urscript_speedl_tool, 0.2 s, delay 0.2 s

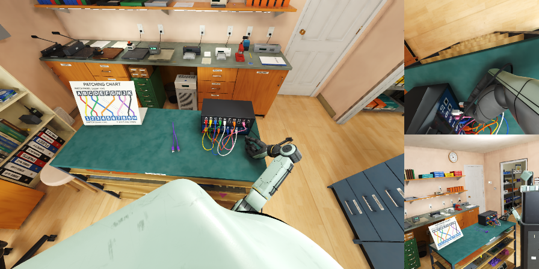R 282 682 488, -57 11 81, -2 99 -15, 0, tips 19 43 148, 22 69 149, 8 54 76, -13 52 67. Base. Head 59 52. Camera 1606, 0 79 62, 100 0 0

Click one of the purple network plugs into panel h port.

speedl(in_tool([-0.073, -0.125, -0.027, 0.02, 0.11, -0.02]), a=5)
rq_move(255)
set_thumb([0.000, 0.000, 0.000])
set_index([0.000, 0.000, 0.000])
set_middle([0.000, 0.000, 0.000])
set_ring([0.000, 0.000, 0.000])
set_base([0.000, 0.000, 0.00])
set_head([0.00, 0.00])
